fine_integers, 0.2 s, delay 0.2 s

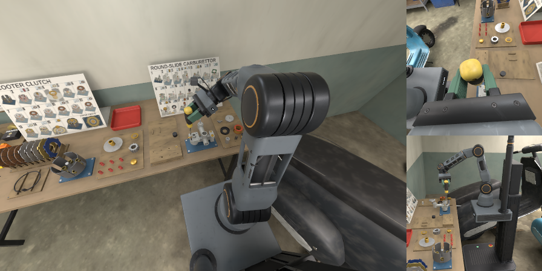R 409 79 248, -12 86 -50, 99 14 0, 33. Base. Head -17 54. Camera 10 145 650, 57 -17 -80, -29 -96 0
40890,7898,24757,-14506,-16801,-8380,3285,0,0,0,-2949,9346

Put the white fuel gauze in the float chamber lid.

40824,7980,24654,-16078,-15761,-9307,0,-4,0,-2,-2944,9345
